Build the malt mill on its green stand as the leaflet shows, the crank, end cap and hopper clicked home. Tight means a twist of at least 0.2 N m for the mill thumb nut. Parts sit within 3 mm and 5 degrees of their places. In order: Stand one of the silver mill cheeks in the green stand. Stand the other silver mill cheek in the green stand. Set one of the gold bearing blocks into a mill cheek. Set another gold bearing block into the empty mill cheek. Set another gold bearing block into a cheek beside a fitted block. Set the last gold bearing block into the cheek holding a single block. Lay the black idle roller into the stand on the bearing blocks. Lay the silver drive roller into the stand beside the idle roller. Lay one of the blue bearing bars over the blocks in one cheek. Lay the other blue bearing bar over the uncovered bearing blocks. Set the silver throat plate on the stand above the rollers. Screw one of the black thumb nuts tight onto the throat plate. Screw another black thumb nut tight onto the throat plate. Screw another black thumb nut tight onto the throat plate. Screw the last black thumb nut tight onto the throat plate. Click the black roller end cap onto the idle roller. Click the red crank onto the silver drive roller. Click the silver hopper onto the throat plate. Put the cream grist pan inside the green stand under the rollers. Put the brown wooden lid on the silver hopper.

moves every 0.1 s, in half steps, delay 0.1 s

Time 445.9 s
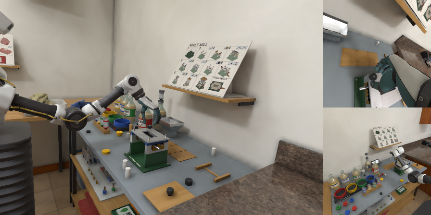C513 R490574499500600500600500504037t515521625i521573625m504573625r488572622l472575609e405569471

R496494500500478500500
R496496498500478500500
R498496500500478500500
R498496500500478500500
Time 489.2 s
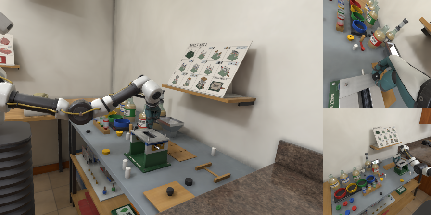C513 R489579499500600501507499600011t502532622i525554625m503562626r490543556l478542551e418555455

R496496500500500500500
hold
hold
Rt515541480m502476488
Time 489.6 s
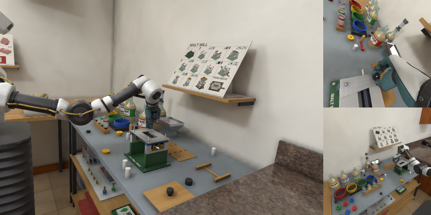C513 R489578499500600501507499600010t501532622i525553625m503562626r490543556l478542551e418556455

Rt511531488i496487494m502482492
R500496500498502500500t503509498i499496499m500494498
R504496500498504500500t502498500i500502500m498500499
Rt502496500i500504500m499503499
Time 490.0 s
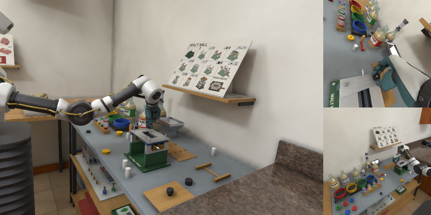C513 R489578499500600501507499600011t500532622i526553625m504563627r490543556l478542551e418555455

R504496498t502495500i500506500m499505500
Rt508487501i500517499m500515499r500499502l500499501
Rt511489502i498521499m502510500r500498506l501498505
Rt510494502i497519499m503505499r500498504l500498504
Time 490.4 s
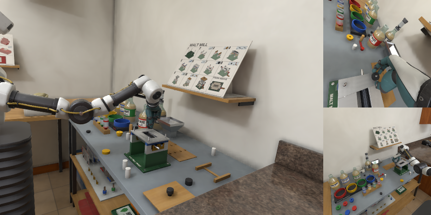C513 R490578499500600501508499600025t503525622i526562625m503569626r490543556l478542551e419554455

R494496498498502500500t506496501i498509501m502502500r500498507l501499506
R494496500498506500500t503496501i499503501m501504500
R496496500500510500500t502496500i500500501r500499505l501500504
R496496500500520500500m501503500l500500502
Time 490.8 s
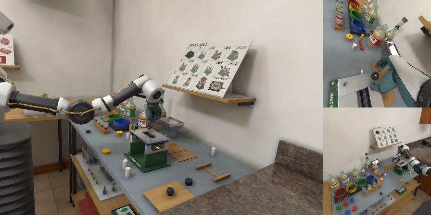C513 R490578499500600500510500600046t513517624i523579625m505576625r490540564l479539557e418555455

R496494500500530500500
R496494500500538500500
R496494500500540500500
R496496500500538500500
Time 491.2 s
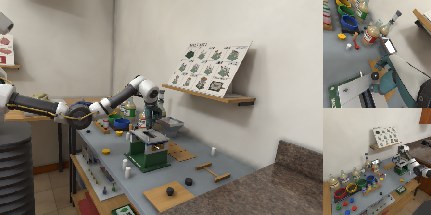C513 R490578499500600500527500596050t514514624i523579625m506579625r490540566l478539559e417561455

R496496502500534500500
R498496500500522500500
hold
hold
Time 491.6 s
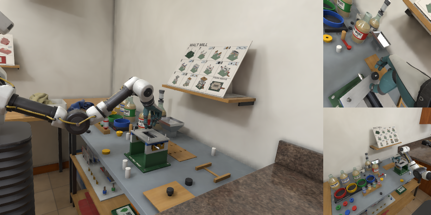C513 R490578499499600501549500587050t514514624i523579625m506579625r490540566l478539559e414566456

hold
R496496500
hold
Rt501497501i500505501m500502500r500500502
Rt500488502i499514502m499509501r500497513l501497507
Rt500480500i498518501m499519501r498514542l501501528
Rt500478498i498517499m498523500r496547553l497527547
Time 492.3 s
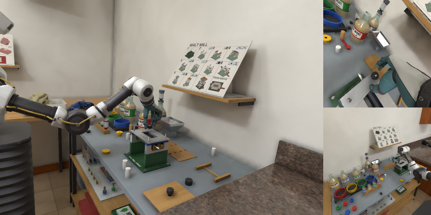C513 R490578499499600500549500587059t515510625i523585627m506582626r490539569l479539561e414566456

Ri498513497m498518499r497563540l492556539
Rr499552515l492557518
Rl496538497
Rr501511498l500518493
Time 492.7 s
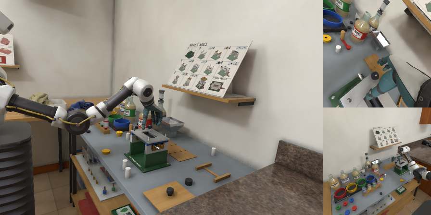C513 R490578499499600500549500587096t515489623i521604625m504605626r487596623l472586609e414566456

Rt500511501i500493501m500493500r500495499l501489502
Rt500516501i500488501m500488500r500490499l501476504
Ri500486501m500489500r500489500l500491504
Rt500511500i500489500m500489500r500489500l500494501
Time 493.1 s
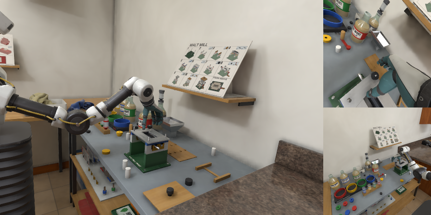C513 R490578499499600500549500587087t515498624i521598626m504600626r487598622l472587608e414566456

Rt500513500i500489500m500488500r500488500l500495500
Rt500514500i500489500m500488500r500488500l500489500
Rt500512500i500489500m500488500r500488500l500496500
Rt500509500i500488500m500488500r500489500l500497500
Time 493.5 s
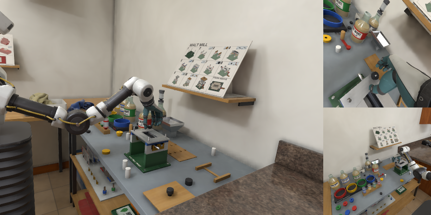C513 R490578499499600500549500587052t515515624i521582626m504583626r488582622l472576609e414566456

Rt500502500i500498500m500498500r500495500l500502500
Rt501518496i500490498m500495498r500496500l500498500
Rt501504499i500495499m500497499r500498500
Rt502518495i500487497m500492498
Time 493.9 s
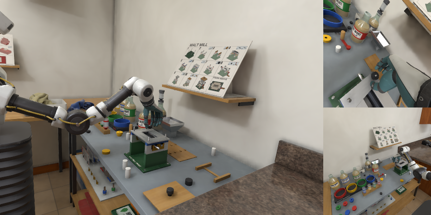C513 R490578499499600500549500587031t515527623i521572625m504576625r488574622l472575609e414566456

Rt503526490i500484496m500489498r500494500l501495500
Rt502523492i500487497r500494500l500494500
R498496502500498498500t499489503i500506502m500502502r500501500l500501500
Rt499486503i500507502m500506502l500503500
